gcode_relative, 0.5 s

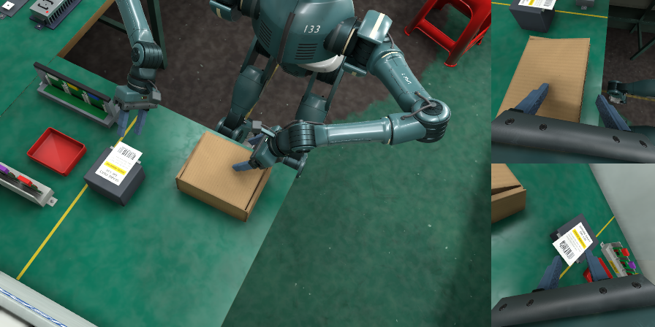R 567 -254 149, 66 4 -75, 71 -36 60, 44. L 464 44 113, 12 -61 -79, -99 0 -14, 90. Base. Camera 979 218 1173, -42 -14 -90, -45 89 7

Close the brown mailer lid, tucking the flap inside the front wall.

T1 G91 G1 X3.1 Y-2.3 Z1.0 A-12.1 B2.4 C11.5 S44.4
T2 G91 G1 X-1.5 Y-0.5 Z-13.4 A-0.1 B5.8 C0.2 S89.6
